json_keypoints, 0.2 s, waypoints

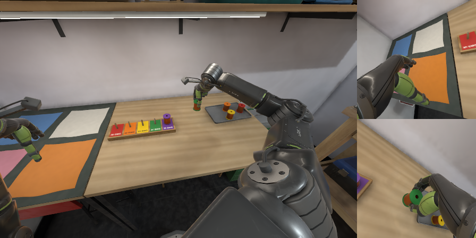R 475 -505 960, 0 -1 -100, 83 -56 1, 31, tips 15 23 124, 24 69 125, 6 69 125, -10 43 56, -22 42 51. L 573 139 1009, 0 0 -100, -100 0 0, 96, tips 15 12 123, 21 -106 124, 4 -106 125, -13 -107 122, -28 -104 102. Base. Head -39 40. Camera 89 -56 1336, 59 -48 -65, -63 -78 0
{"right": {"points": [474.6, -504.0, 1080.0, 454.0, -490.7, 959.8, 496.0, -519.3, 960.2], "thumb": [15.2, 23.4, 124.1], "index": [24.3, 69.2, 125.3], "middle": [5.9, 69.3, 125.3], "ring": [-9.9, 42.9, 55.9], "little": [-21.8, 41.9, 51.0]}, "left": {"points": [573.7, 138.5, 1128.6, 515.4, 138.8, 1008.8, 631.4, 138.8, 1008.5], "thumb": [15.0, 12.0, 123.1], "index": [21.1, -105.6, 124.2], "middle": [4.0, -106.2, 125.3], "ring": [-12.6, -106.9, 121.5], "little": [-28.2, -104.4, 102.2]}, "base": [0.0, 0.0, 0.000], "head": [-0.681, 0.700]}

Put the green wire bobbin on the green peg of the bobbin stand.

{"right": {"points": [494.6, -467.6, 1080.4, 479.2, -459.3, 960.3, 510.6, -477.6, 960.5], "thumb": [16.8, 43.5, 118.7], "index": [22.9, 59.3, 123.0], "middle": [5.6, 59.2, 122.3], "ring": [-10.0, 43.1, 55.8], "little": [-20.7, 40.2, 52.3]}, "left": {"points": [573.2, 138.1, 1129.2, 515.1, 138.2, 1009.2, 631.1, 138.2, 1009.1]}, "base": [0.3, 0.5, -0.001]}
